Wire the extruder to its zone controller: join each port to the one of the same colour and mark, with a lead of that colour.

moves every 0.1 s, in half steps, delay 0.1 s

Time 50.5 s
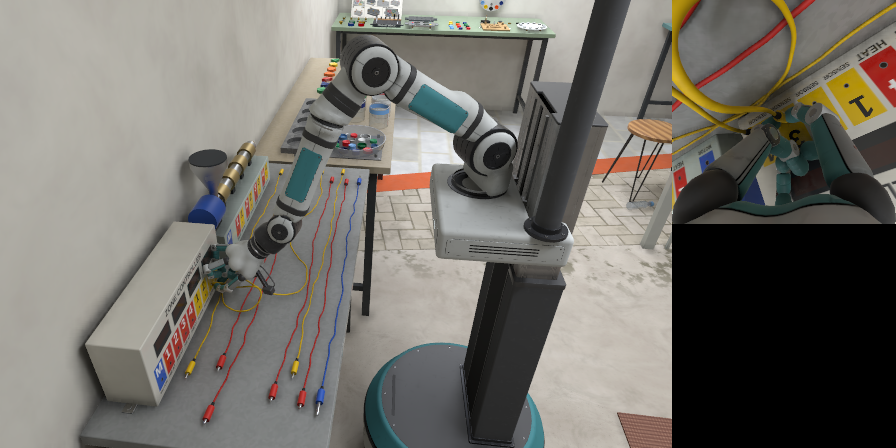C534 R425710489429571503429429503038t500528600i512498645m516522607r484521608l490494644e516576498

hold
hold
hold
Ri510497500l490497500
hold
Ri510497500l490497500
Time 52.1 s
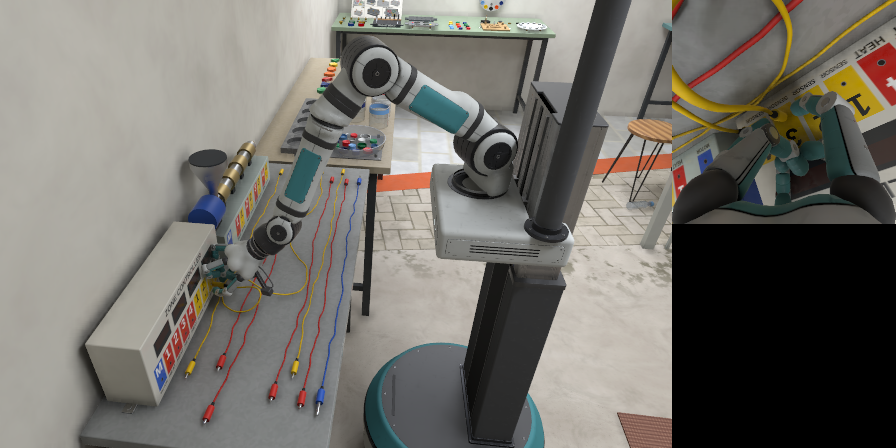C534 R424710488429570504430429504038t500528600i524494644m516522607r483521608l479489643e516576498

R501502506500500500500l494504504
R509502504500502500500l493504504
R522502499498506500500
R532502494498510500500l493498502
R529502493500508498500l497493499
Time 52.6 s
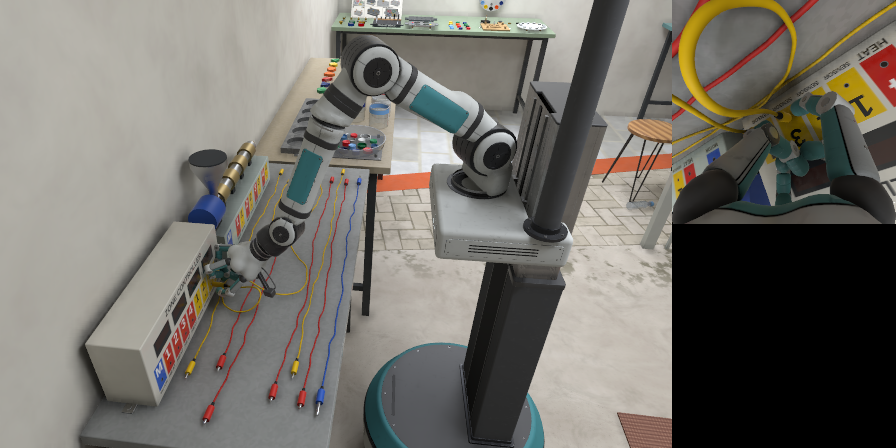C534 R428710488429570508430429508038t500528600i524494644m516522607r484521608l474494647e517575496

R517500496500504500500i499500500l502492497
R510500500i498500501l505498499
Ri498499502l504502501
Rl503504502
Rl502504501
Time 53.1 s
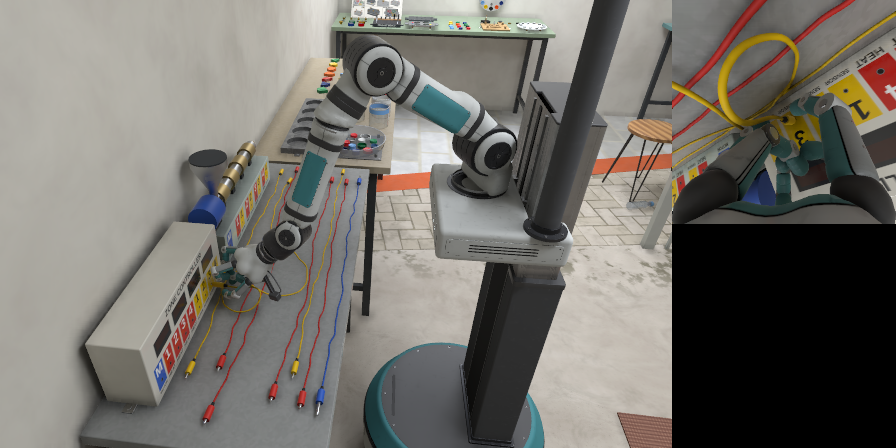C534 R431711488430570509430429509038t500528600i522493646m516522607r484521608l478491646e517575495

hold
hold
Ri490503500l510504500
hold
Ri490503500l510503500
Ri489504498l512504497
